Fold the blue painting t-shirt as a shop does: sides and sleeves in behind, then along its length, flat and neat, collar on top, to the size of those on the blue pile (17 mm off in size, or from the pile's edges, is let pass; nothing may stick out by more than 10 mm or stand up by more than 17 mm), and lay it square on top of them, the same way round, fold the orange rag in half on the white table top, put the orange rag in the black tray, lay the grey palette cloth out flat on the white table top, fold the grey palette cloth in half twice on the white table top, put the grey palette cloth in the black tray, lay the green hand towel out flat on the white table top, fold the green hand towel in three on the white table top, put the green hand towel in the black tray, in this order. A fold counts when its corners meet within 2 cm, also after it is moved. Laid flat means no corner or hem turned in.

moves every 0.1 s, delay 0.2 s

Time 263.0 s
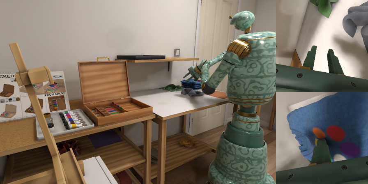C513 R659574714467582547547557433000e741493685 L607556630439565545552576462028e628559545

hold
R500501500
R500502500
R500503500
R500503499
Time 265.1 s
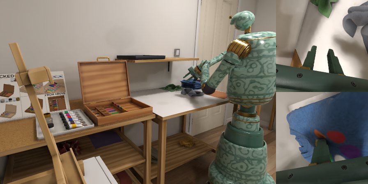C513 R657575716467582547547557432000e738494686 L607556630439565545552576462028e628559545

hold
R500501501
hold
hold
R500500500
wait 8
R500492500e501493500
R500484500
R500479500
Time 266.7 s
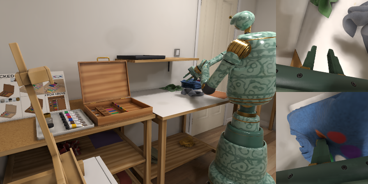C513 R657575717467582547547557433000e738494686 L607556630439565545552576462028e628559545

R500480499
R500487499
hold
hold
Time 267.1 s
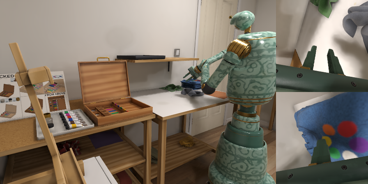C513 R657568717467582547547557433000e740490686 L607556630439565545552576462028e628558545

hold
R500497500503494496540
R500495500505487492540
R499493500505484491540
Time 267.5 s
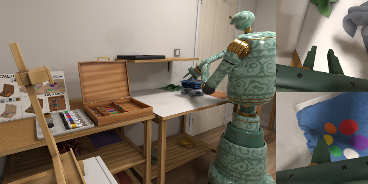C513 R657567717467582547548557433000e740490685 L607556630439565545552576462028e628558545

R499493500505484491540
R500494499506485491540
R500494499506485491527e502500500
R500494500505485491500e502501500
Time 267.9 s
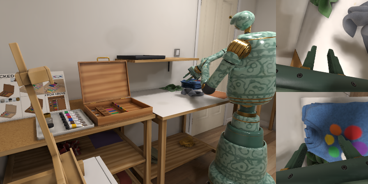C513 R657564717467583546569554451088e740488685 L607556630439565545552576462028e628558545

R500494500505485491500
R499493500505485491500
R499494499505484491500
R499493500506484491500
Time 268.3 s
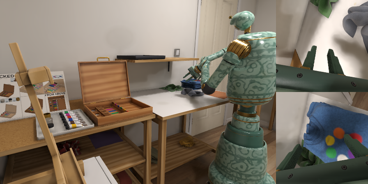C513 R657562717468583545584547473104e741487685 L607556630439565545552576462028e628559545

R500493500506485491500
R500494500505485491500
R499494500505485491500
R499494500506485491500
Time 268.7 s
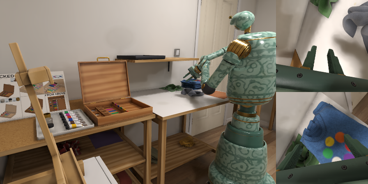C513 R656559717469584545593536498104e740485685 L607556630439565545552576462028e628559545

R500494500506485491500
R500494500505485491500
R500493500505484491500e503502500
R500493500505484491500e503502500
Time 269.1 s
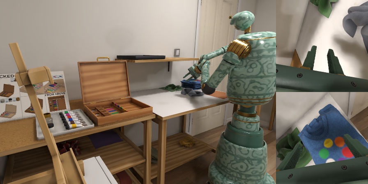C513 R656557717470584545595522522104e740484685 L607556630439565545552576462028e628559545

R500494500505485491500e500499500
R499493500506485491500e498496500
R499494500505486492500e497496500
R500496500503491495500
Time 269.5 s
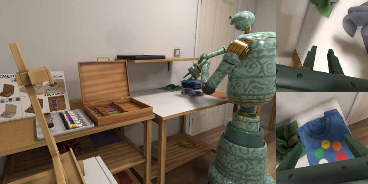C513 R656554717471585544589507545104e740484685 L607556630439565545552576462028e628559545

hold
hold
hold
hold
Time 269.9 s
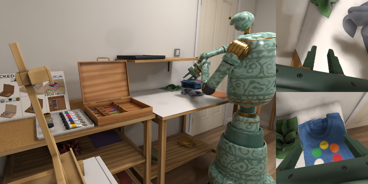C513 R656553717471585545584500555104e740482685 L607556630439565545552576462028e628560545

hold
R495509506500500500484
R489517512
R486521515
R486520514
